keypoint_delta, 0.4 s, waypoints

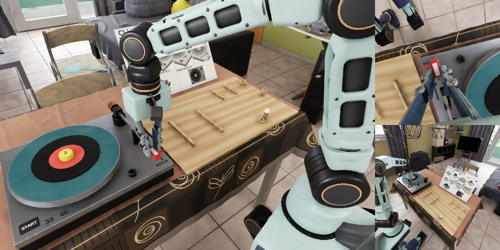R -87 450 461, 0 100 0, -80 0 -59, 17. Base. Camera 583, 1 63 78, 100 -2 0

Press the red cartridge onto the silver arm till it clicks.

R496499505485500494512500514 B500501500
